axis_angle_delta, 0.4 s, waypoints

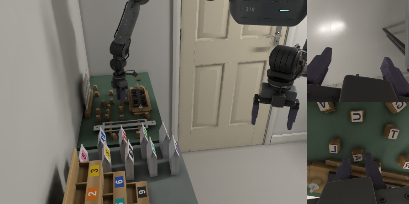R 142 -683 56, 0 0 -100, -65 -76 0, 28. L 565 29 291, 0 0 -100, 0 -100 0, 94. Base. Camera 1365 -96 773, -83 -27 -48, -30 95 -2

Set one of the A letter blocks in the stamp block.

right position: -0.1 0.0 -1.6; rotation: 0.05 -0.08 -1.00 0.4
left position: 0.0 0.0 0.0
base: 0.0 0.0 0.0
